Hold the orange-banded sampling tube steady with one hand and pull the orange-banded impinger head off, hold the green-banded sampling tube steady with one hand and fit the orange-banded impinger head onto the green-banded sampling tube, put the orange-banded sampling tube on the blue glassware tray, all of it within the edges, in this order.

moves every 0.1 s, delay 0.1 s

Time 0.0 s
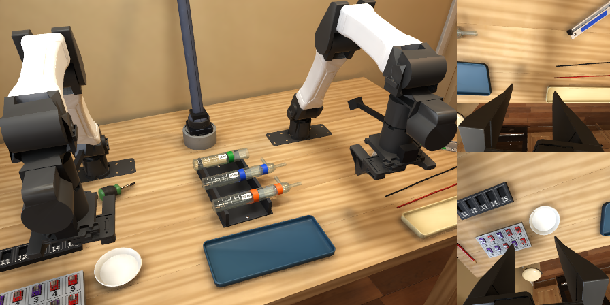C537 R434628358500600500596500529075 L576628401500600500596500529075

hold
R503500502499498500500 L497501500499502501500
R507500505499494500497 L493501500499506503496
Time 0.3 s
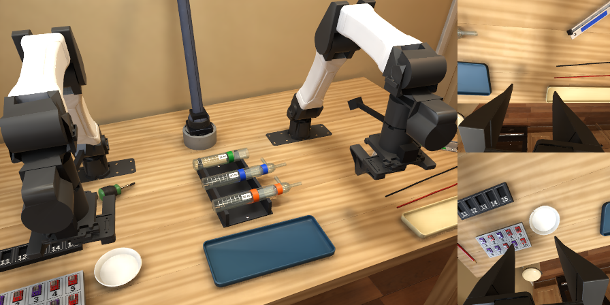C537 R434628358500600500596500530075 L576628401500600500596500529075

R512500508498489499500 L489502500497511505500
R517500511496484499497 L484503499496515506500
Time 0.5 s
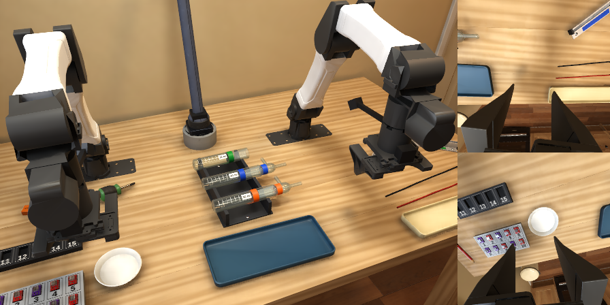C537 R436628359501600499593500536072 L574628401496600498597504523071

R521500514495481499500 L480504499495518508500
R523500515495480499500 L479504500495519508496
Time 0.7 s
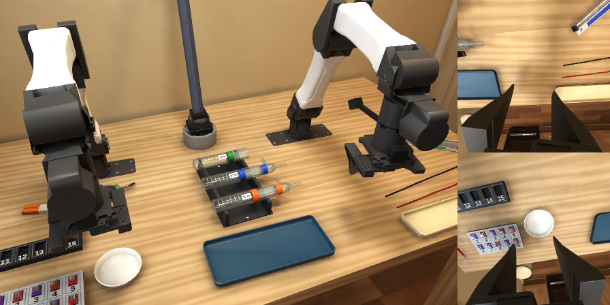C537 R439628361502600496590500544070 L572629401493600497599507515071

R524500515495480499500 L479504500495519508500
R524500515495480499495 L479504500495519508500
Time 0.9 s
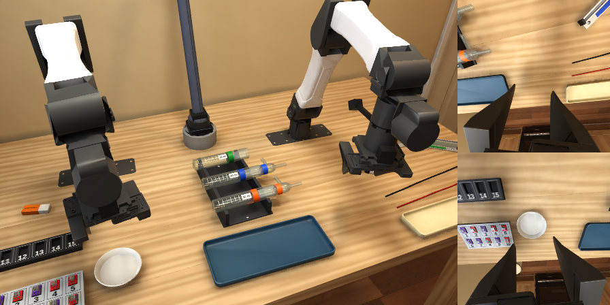C537 R444628364503600494583501555070 L568630401487599495599513502067

R523500516495480499500 L478504500495519509500
R523499516495480499500 L478504500495519509495
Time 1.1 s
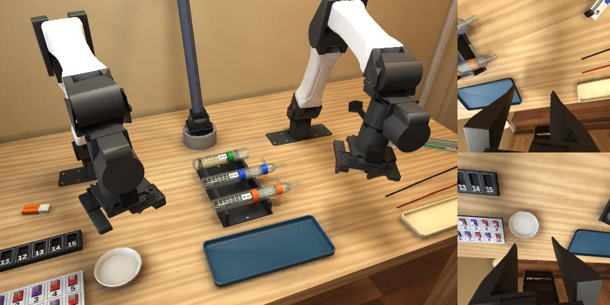C537 R449628368505599490573503568065 L563631402479598494597520486067

R523499515495480499500 L479504500496519508500
R523500514495480499496 L479504501495519508500
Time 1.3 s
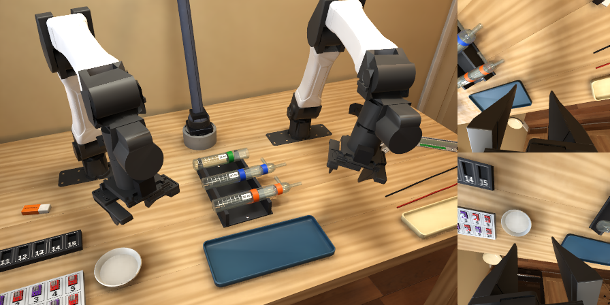C537 R454628371508599488564504577065 L559631402473596494593525474062

R523500515496480499500 L479503500495519508500
R523500515496480499500 L478503500495519509496
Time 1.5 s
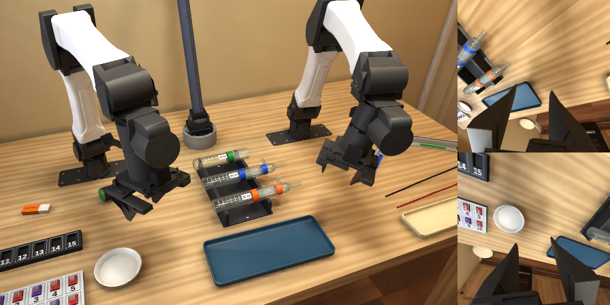C537 R458628373510599487553506584061 L555632402467594495588528462062

R523500515495480499500 L479503500495519509500
R523500515495480499496 L479504500495519509497
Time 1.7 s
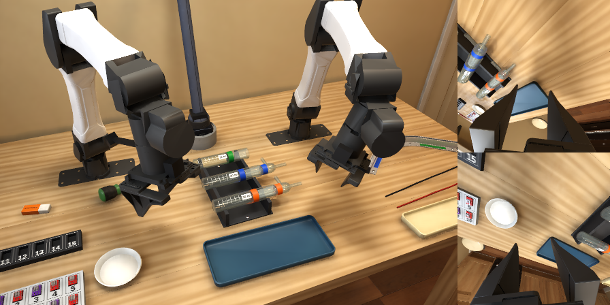C537 R463628376513598485542508591061 L551633402461592497580532450058

R523499515495480499500 L479504500495519508500
R523499515495480499500 L479504500495519508500
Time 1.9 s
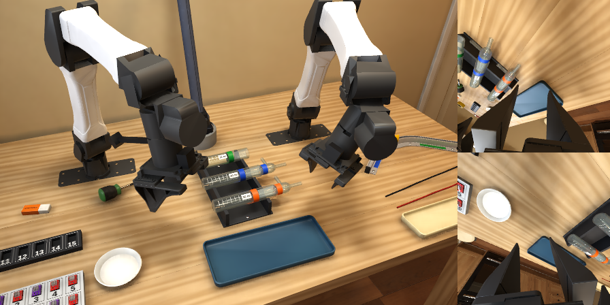C537 R467628379515598484530511595057 L547633402456590499572535440055

R523500515495480499500 L479504501495519509500
R523500515495480499496 L479504501495519509496
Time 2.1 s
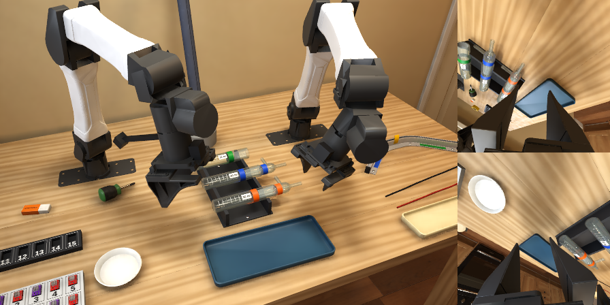C537 R471628382518597483517514598057 L543634402451587502562536430055

R523500515495479499500 L479504501495519509500
R524500515495479498500 L480504501496519508500
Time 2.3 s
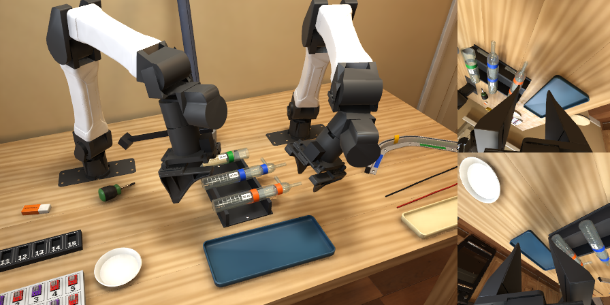C537 R475628384520596483507516598053 L540635402448585504553537424051

R524500515495480498500 L482503501496516507500
R523500515495480499497 L487502501497512505500
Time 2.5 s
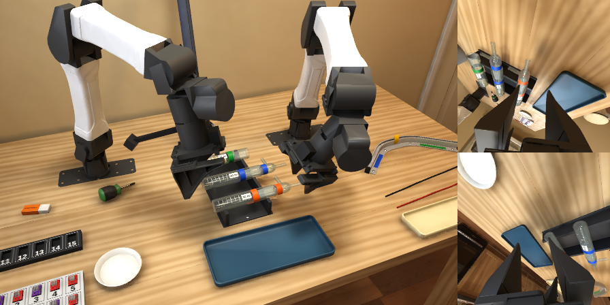C537 R480628388525595483491520598053 L535635403444582510540537416051

R523502515495481499500 L491501501498507503500
R522506515495481499500
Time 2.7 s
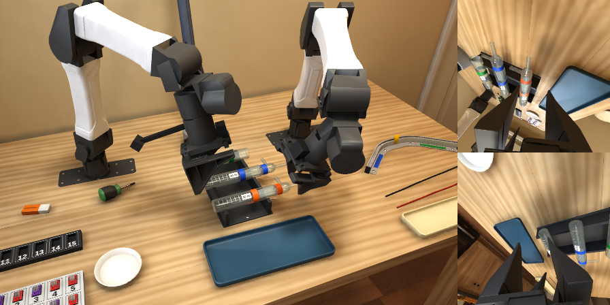C537 R485628391527595483479523595050 L534636403442581511534536413051

R517512512496486499500 L499501500500501501500
R510518506498492500500
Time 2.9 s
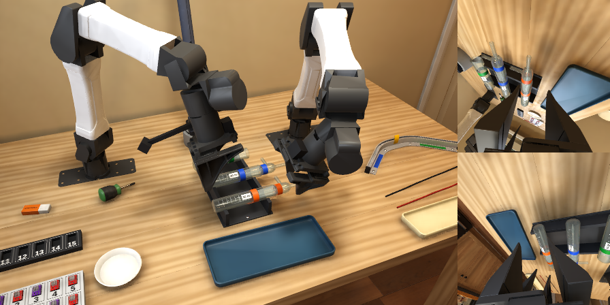C537 R488629393529594484471525592050 L533636403442581511534536413051

R504516502 L499500500
R501509500
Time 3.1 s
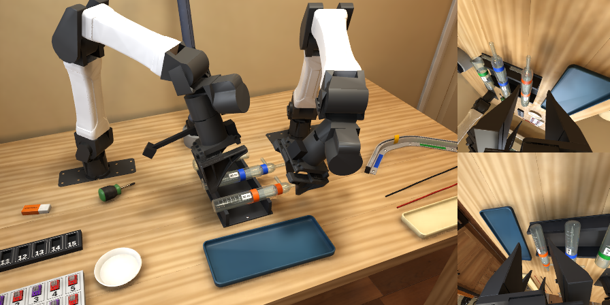C537 R489633394530594484467526591050 L533636403442581512533536413051

R500503500500499500500
hold
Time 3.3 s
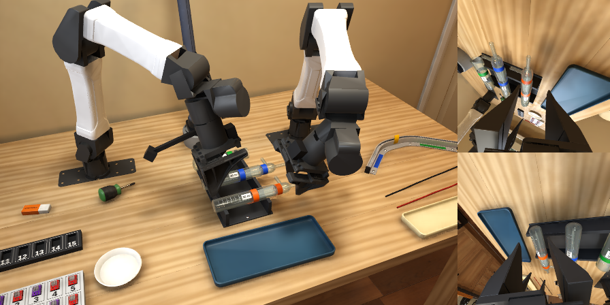C537 R489634394530594484467526591050 L533636403442581512533536413051

hold
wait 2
R504510501499498500500 L495502502503498502500
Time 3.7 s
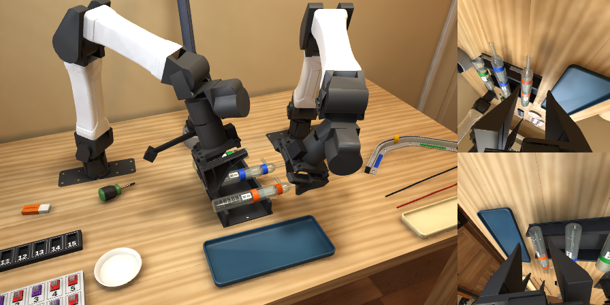C537 R489634394530594484466526591050 L533636403442581512533536413051

R508519502498496499497 L491504504506496504500
R508524500498496499500 L487506505509495505500
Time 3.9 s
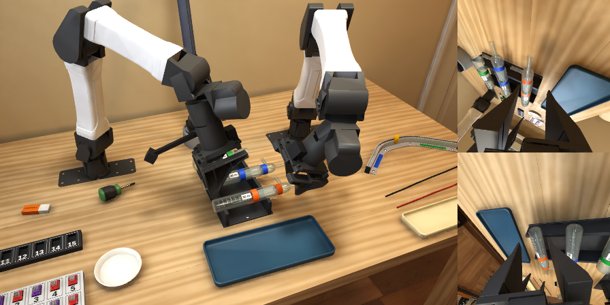C537 R490637394531594484464527590050 L532637404440579513534540415051

R507524498 L486508506509494506497
R504522496500499500497 L487513508507495505500
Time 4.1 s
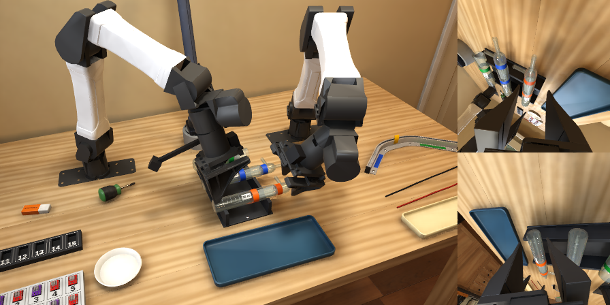C537 R492642394531594484463528589047 L529638405437576516536546419048

R503518496 L490517509505497503496
R502511497 L493519509
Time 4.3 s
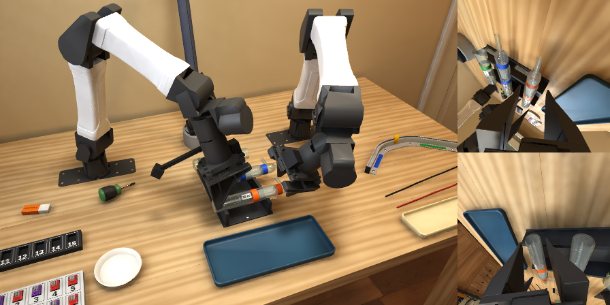C537 R492645393531594484463527589044 L527641406435574517537550421044

L495517508
R500502500 L497511505
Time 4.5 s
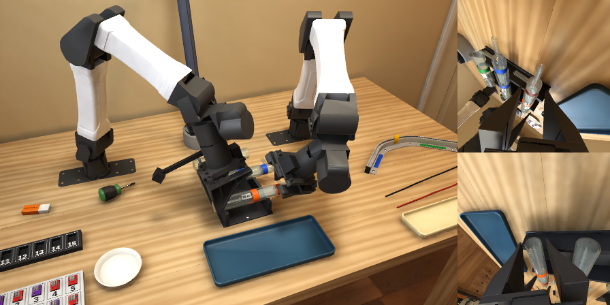C537 R492646393531594484463527589044 L527644408435574517537551422044

hold
hold
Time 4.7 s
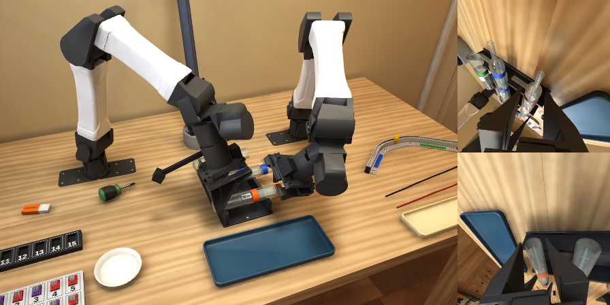C537 R492646393531594484463527589044 L526646408435574517537551422044

R501501500500499500460 L499499500500499501460
R501501500500499500460 L499499500500499501460
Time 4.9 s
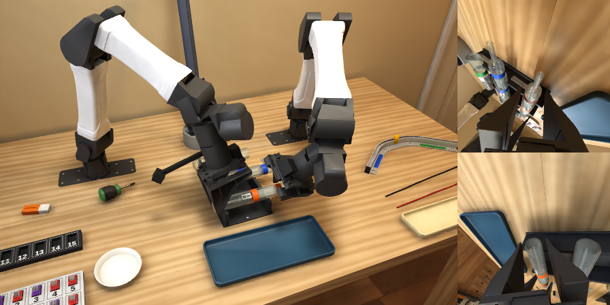C537 R492647393531594484463527589044 L526646408435574517537551422044

R500501500500500500462 L499500500500500500460
L501501500499501499475
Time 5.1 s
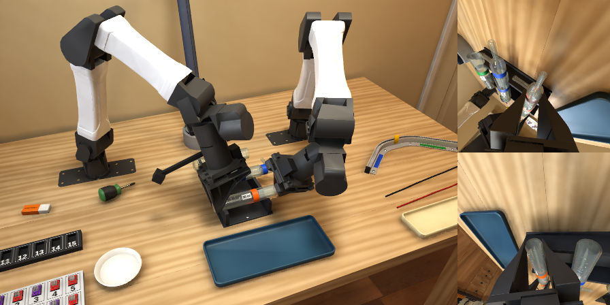C537 R492647393531594484462528588030 L526645409434573517537552423025

R500501500 L501500499
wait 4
R498500500 L507500501
R496500499 L513500504
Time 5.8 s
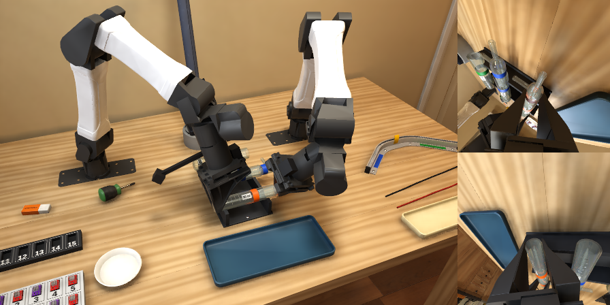C537 R492647393531594484462528588030 L526645409434573517537551423025

R494501499 L517501506
R494501498 L520501508498500499500
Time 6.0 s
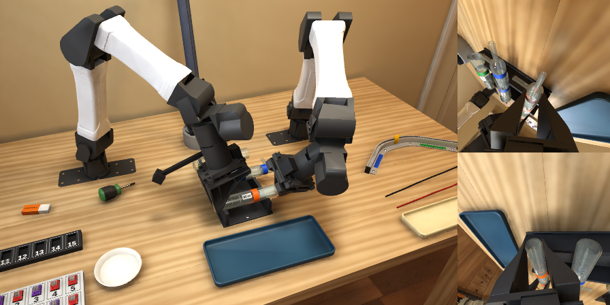C537 R492646393532593484462528588030 L529645409434573517537551422025

R495501499 L524501510494500497500
L529501513489500495500
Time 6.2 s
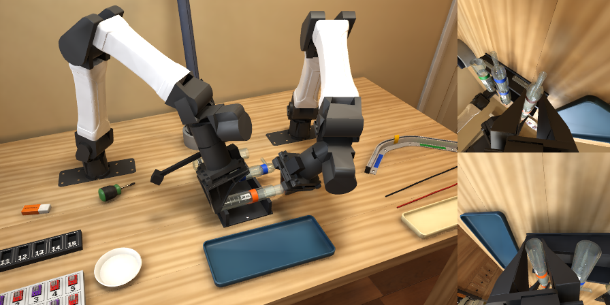C537 R492647392532593484462528588030 L532646411435574515537549421025

L535501514485500494500
L539501515482500494500
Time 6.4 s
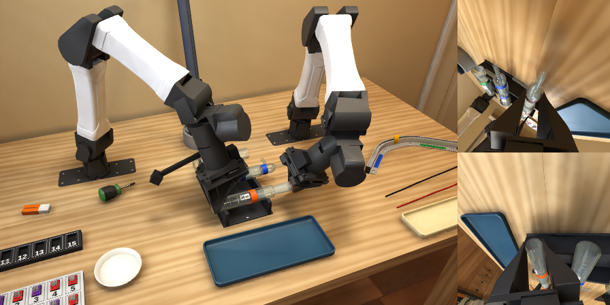C537 R491647392532593484462528588030 L537646412437577511538544419025

L541501516481500493500
L540501517482500493500
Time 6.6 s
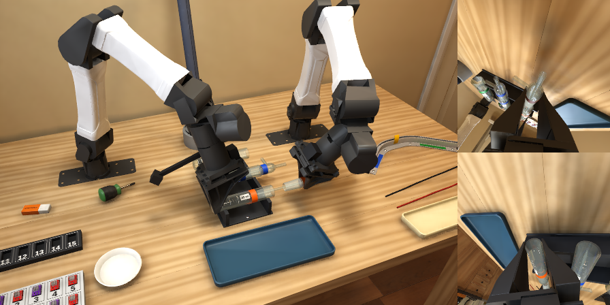C537 R491647392532593484462528588030 L546646416440580500540529413025

L539500517484500494500
L537499516487500495500
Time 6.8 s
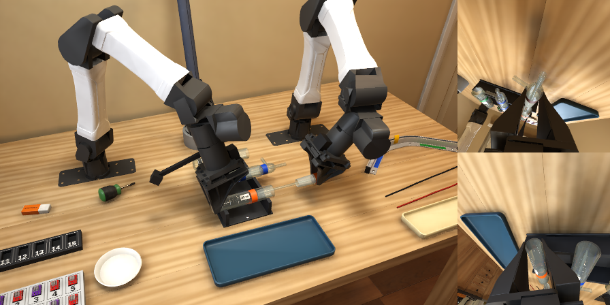C537 R491647392532593484462528588030 L552646418443582492541520411025

L528493517492500497500
R497500500500500501520 L515486520
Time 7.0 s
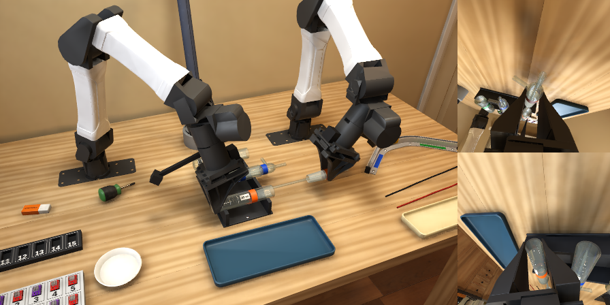C537 R491647392532593484462528588030 L561646422447583483542509410025

L498476527
L483470534
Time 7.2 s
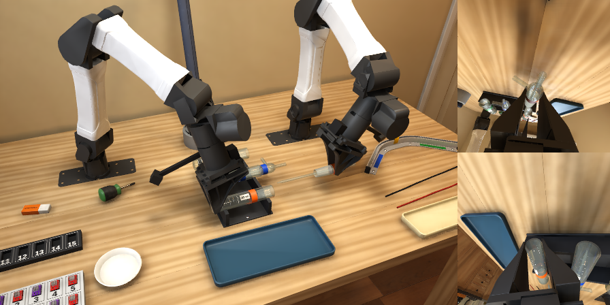C537 R491647392532593484462528588030 L563644424447583482542507409025

L471472538
R497499500 L466480539
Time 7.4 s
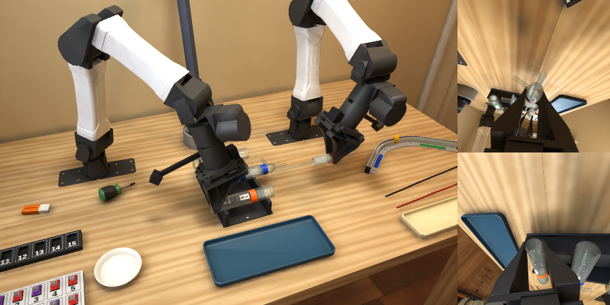C537 R491647392532593484462528588030 L559637432447583482542507409025

R496490502 L470488532
R496479506 L477493524
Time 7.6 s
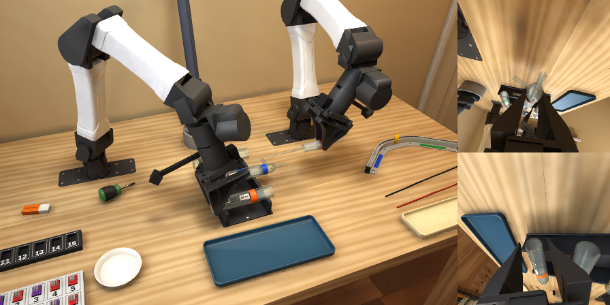C537 R491646392532594484462528588050 L554634438447583482542507409025

R493467515 L487496513
R490462525
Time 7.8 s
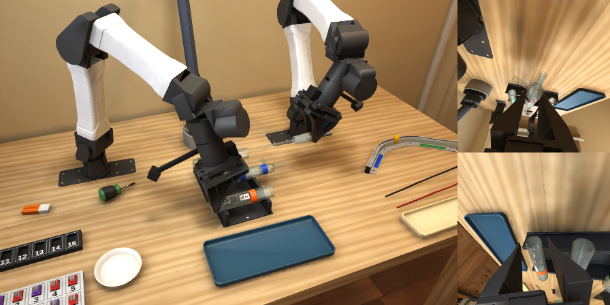C537 R490641394531594484462527588050 L549632443447583482542507409025

R486472538
R484486547
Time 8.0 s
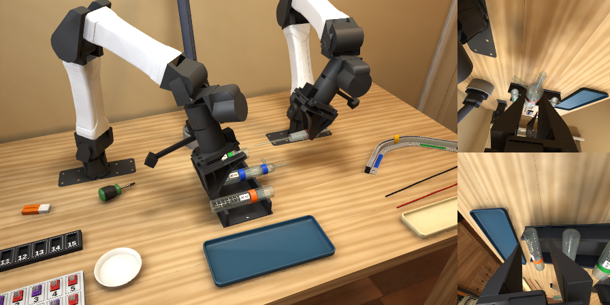C537 R489636398532594484462527588050 L548632444447583482542507409025

R482497553
R481500555 L499500501
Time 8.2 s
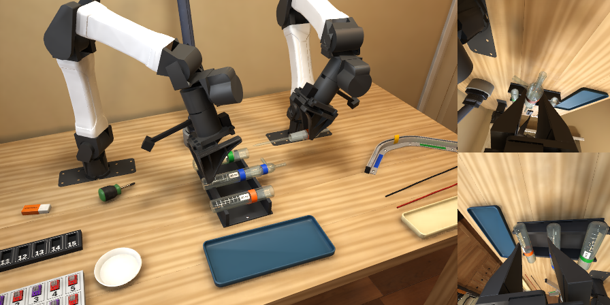C537 R486633406531594485462527588050 L548632444447583482542507409025

R481502553
R483502549
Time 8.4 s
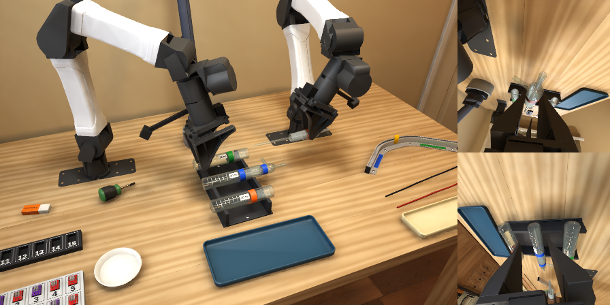C537 R482633419532594485462527588050 L548632444447583482542507409025

R486502539
R490501528
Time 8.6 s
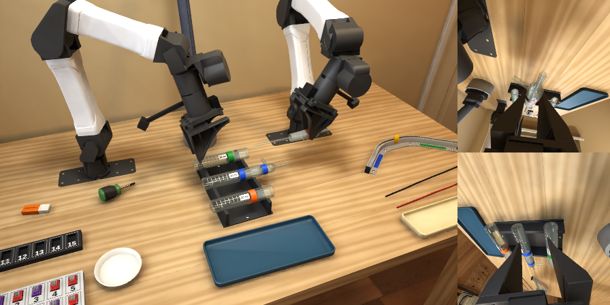C537 R479633428532594485462527588050 L548632444447583482542507409025

R494501515
R497500506
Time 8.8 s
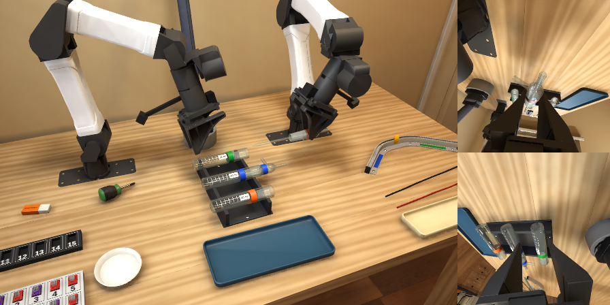C537 R478633433531594485462527588050 L548632444447583482542507409025

hold
hold
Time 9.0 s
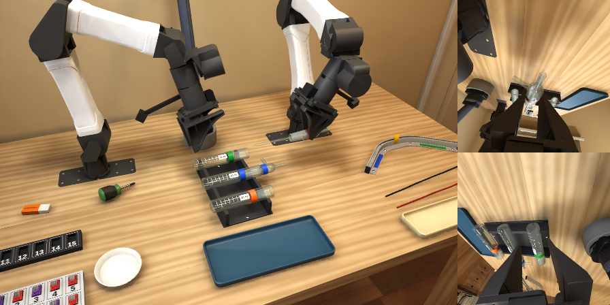C537 R477633434531594485462527588050 L548632444447583482542507409025

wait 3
R501510497500501500500
R503519495500501500497
